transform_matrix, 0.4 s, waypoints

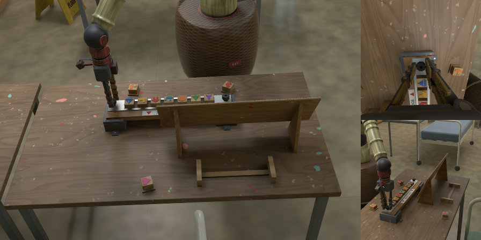R 334 -574 101, 0 0 -100, -94 35 0, 27. Base. Camera 1591 -682 1160, -69 20 -70, 34 94 -7
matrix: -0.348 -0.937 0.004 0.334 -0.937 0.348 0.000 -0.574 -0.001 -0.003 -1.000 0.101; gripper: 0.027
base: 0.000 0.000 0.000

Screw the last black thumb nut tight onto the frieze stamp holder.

matrix: -0.975 -0.224 0.002 0.334 -0.224 0.975 0.000 -0.574 -0.002 0.000 -1.000 0.100; gripper: 0.014
